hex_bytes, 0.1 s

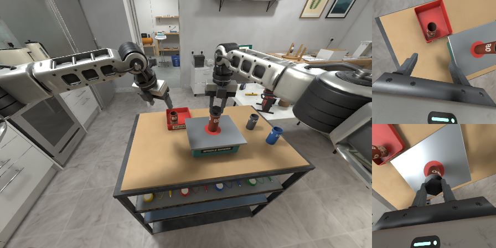R 128 293 443, 0 100 0, 100 0 -10, 35. L -103 267 443, 17 90 39, 92 0 -39, 78. Base. Head 11 40. Camera 513, 0 64 77, 100 0 0

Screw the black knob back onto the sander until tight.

800800800801800A93FF580080080080080080049F800800800800800
